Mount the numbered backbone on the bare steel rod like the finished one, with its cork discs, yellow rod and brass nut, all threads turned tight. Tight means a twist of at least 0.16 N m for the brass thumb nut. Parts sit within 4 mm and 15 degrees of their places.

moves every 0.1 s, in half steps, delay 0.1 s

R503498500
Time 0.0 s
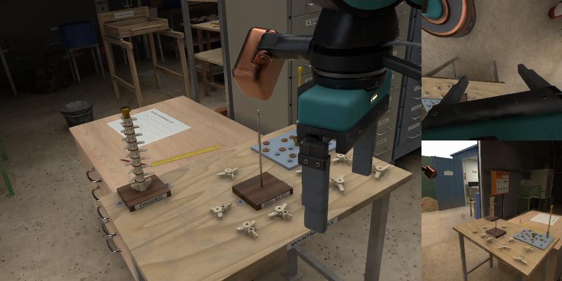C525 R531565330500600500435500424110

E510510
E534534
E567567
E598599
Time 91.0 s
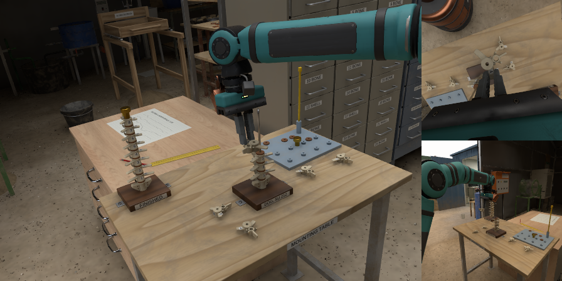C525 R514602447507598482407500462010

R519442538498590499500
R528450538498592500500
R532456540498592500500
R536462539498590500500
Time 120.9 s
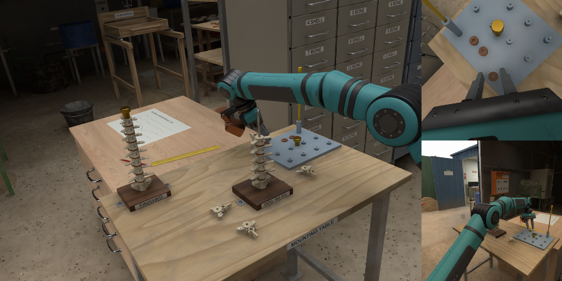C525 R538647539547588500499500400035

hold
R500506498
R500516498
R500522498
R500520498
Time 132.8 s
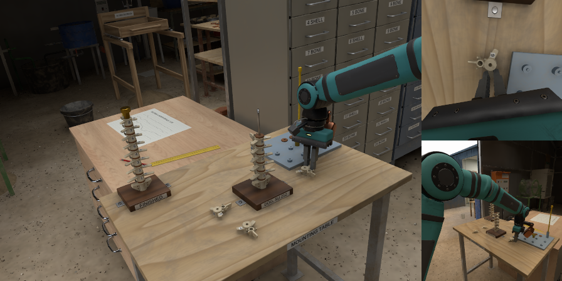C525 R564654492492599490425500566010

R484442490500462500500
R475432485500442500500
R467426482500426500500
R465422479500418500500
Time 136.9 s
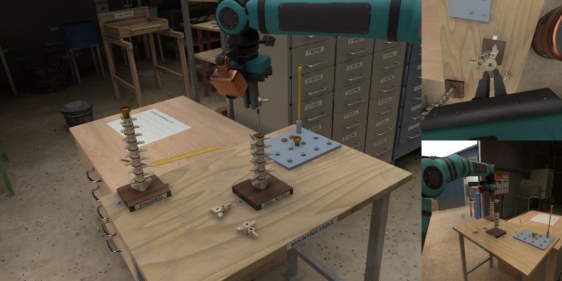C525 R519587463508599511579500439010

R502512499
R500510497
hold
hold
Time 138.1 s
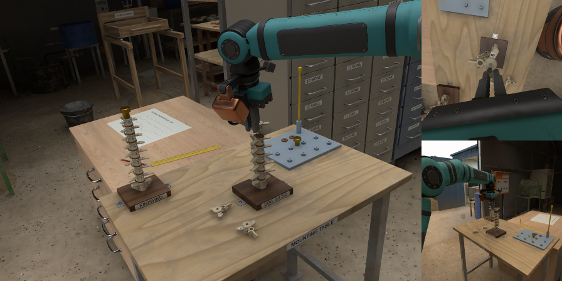C525 R519605463508599510579500439010

hold
R502502499
hold
hold
R502498499500500500516
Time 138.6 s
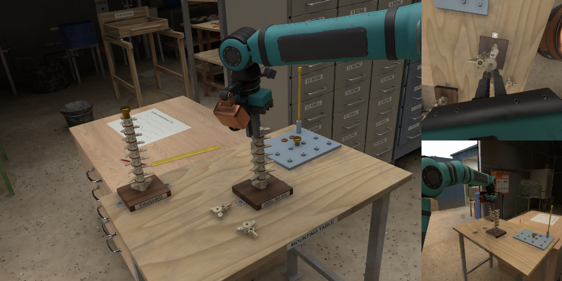C525 R519607463508599510579500439010

hold
hold
R502496499
R502482499
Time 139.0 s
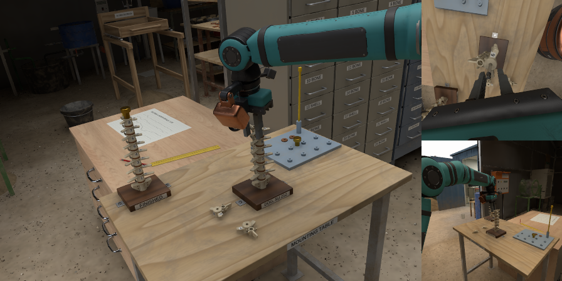C525 R519607463508599510579500439026

R502458499
R502430499
R502408499
R513406510503502500500
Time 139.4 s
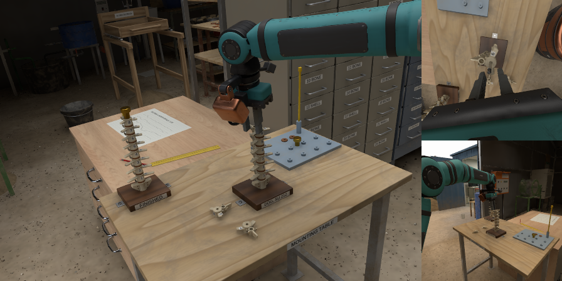C525 R519600463508599510579500439026

R530420530503504498500
R552446558506506495509
R572474588511508491500
R579504611513510490500
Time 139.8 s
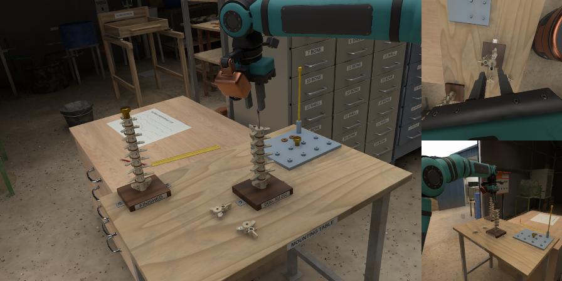C525 R523588467509599511578500438030

R572532619514512489500
R560560620514512488500
R548580618512510489500
R540588615512510489500
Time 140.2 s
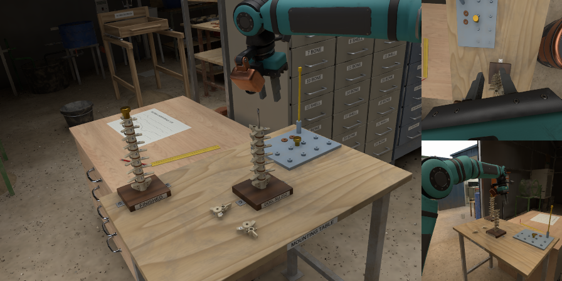C525 R535592487516597517574500433035

R535594613512508489500
R535596611512508489500
R536596610511508489500
R540596610511508489500
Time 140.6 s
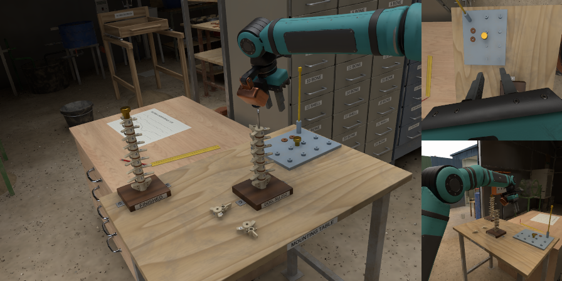C525 R541608506523595522570500429035

R542598607510508490500
R542600602510508490500
R539604597511506491500
R535600587509506492500
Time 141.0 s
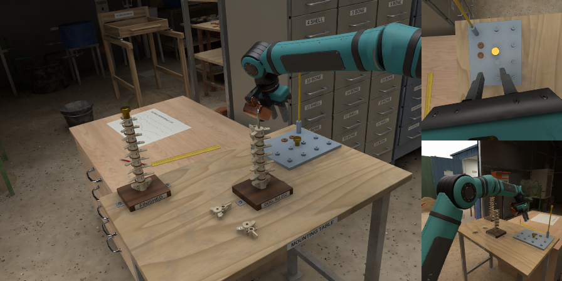C525 R548625525530592526566499425035

R529594576507504492500
R522576561505504494500
R515556541
R509534523504502498500
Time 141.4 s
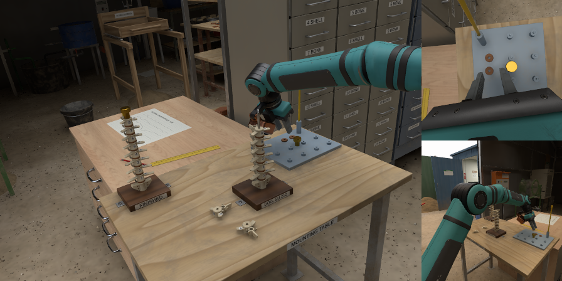C525 R554642540535589529564499423035

hold
hold
hold
hold
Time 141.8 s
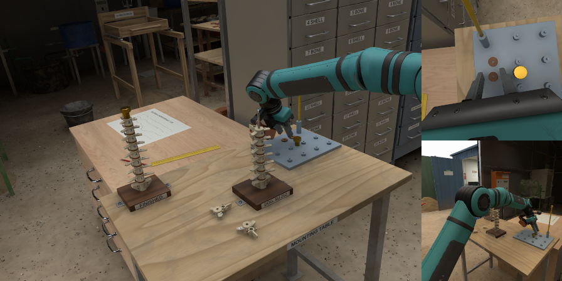C525 R555647543536588530563500423035

hold
hold
R497496497
hold
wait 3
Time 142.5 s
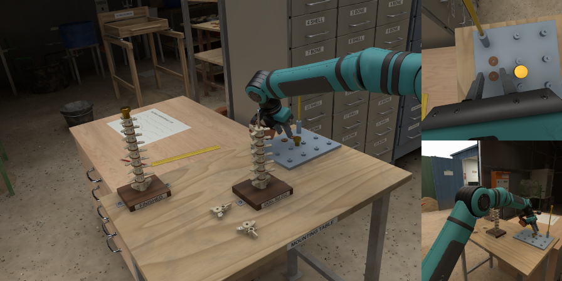C525 R554647543536588530563500423035

R503506497
R503516497
R503522497
R500520497
hold
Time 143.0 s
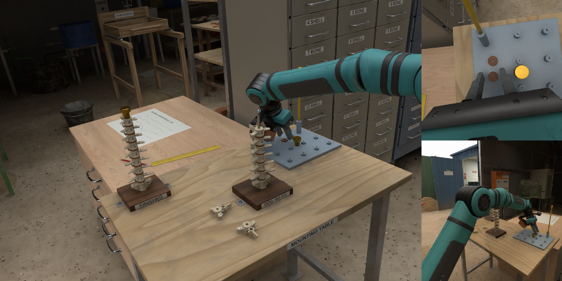C525 R555649543536588530563500423035

R500504497500500500497
hold
hold
R501496498500500500497
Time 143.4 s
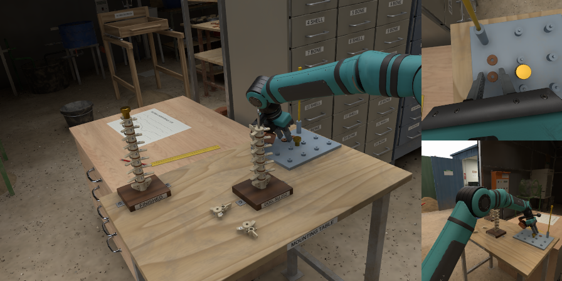C525 R554651543536588530563500423032

hold
R501496498500500500497
hold
R500496497500500500497
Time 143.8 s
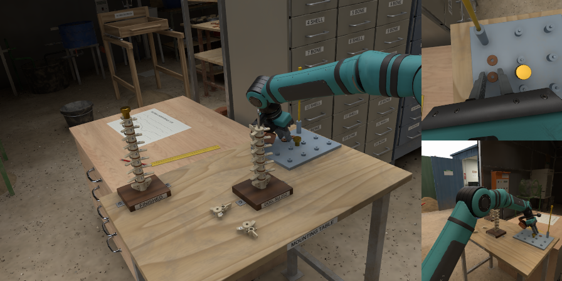C525 R555651543536588530563500423026

hold
R500496497500500500497
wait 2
R500494497
R499474494
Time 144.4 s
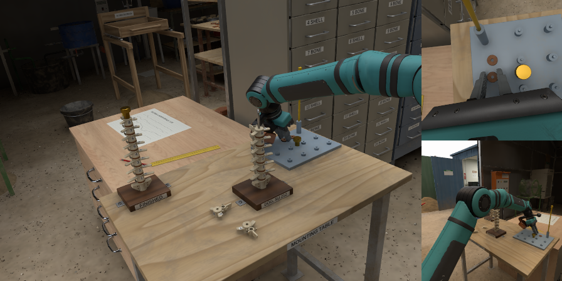C525 R554651543536588529563500423023

R497450487
R488420467
R476402447500502500500
R465392425500506500500
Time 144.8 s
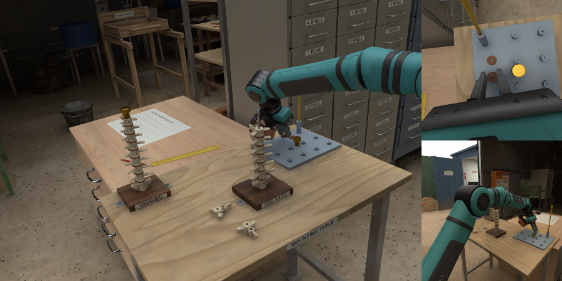C525 R554645541536588529563500423023

R457390413500508500500
R454396404500510500500
R452400399500510500500
R451406396500510500500
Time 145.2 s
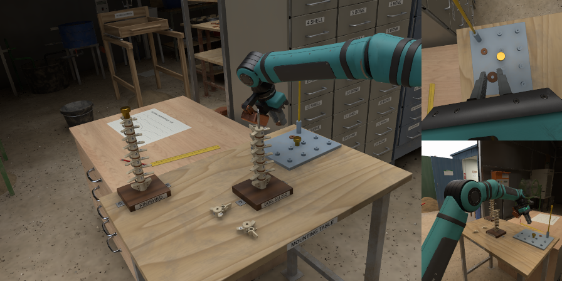C525 R547627527537589528560500420023

R452408393500510500500
R452414388500510500500
R456416385500508500500
R457420380500508500500
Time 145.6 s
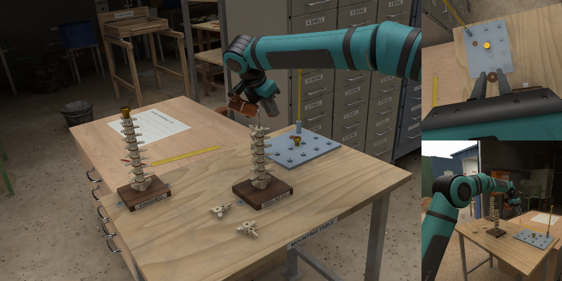C525 R539611509539588526555500417023

R461422380
R461424378498506499500
R465428379498506499500
R468436389500506500500
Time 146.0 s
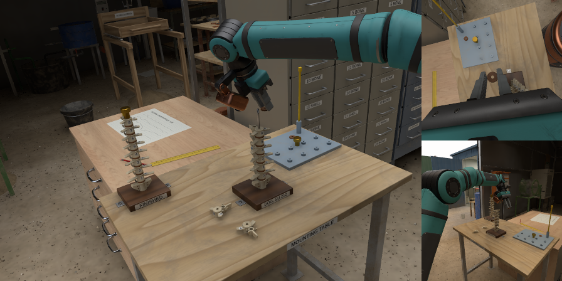C525 R531598489540588525552500415023

R473446402500506500500
R479462425
R486476448
R494486471
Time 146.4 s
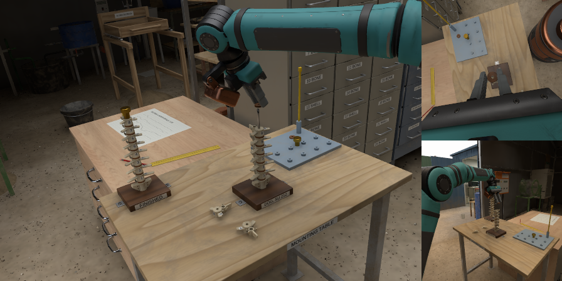C525 R526588471541588524550500413023

hold
hold
R503498499
hold
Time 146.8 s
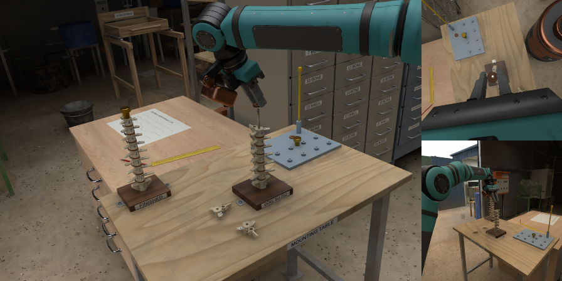C525 R525587467541588523549500413023

hold
hold
hold
R503498502
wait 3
R504502500
R504506500
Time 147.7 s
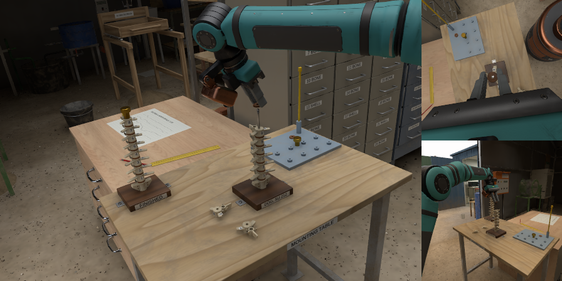C525 R525587468541588523549500413023

R504510500
R503510499
R501512498
R501510498
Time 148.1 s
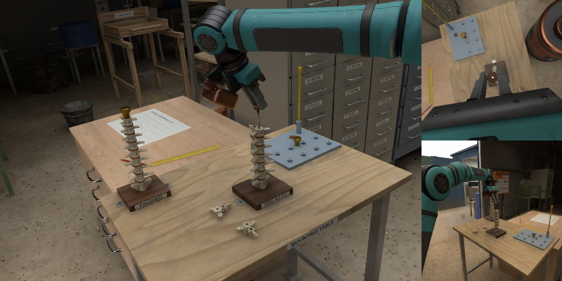C525 R525589468541588523549500413023

hold
hold
R503498499
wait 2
R503510499500500500496
